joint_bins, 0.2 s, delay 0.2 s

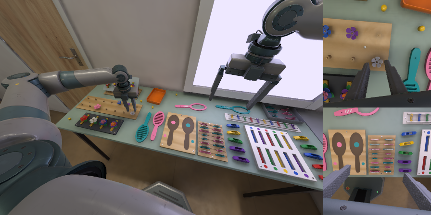R joints 116 31 -96 112 -66 89 -101, 511 -108 296, 0 0 -100, 0 -100 0, 128. L joints 75 68 -82 119 82 -87 71, 497 388 58, 0 0 -100, 36 -93 0, 36. Torso joints 676. Base. Camera 129 30 592, 63 25 -74, 36 -93 0

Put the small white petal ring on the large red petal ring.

128 128 128 128 128 128 128 255 125 128 127 127 125 131 127 72 128 128 128 128
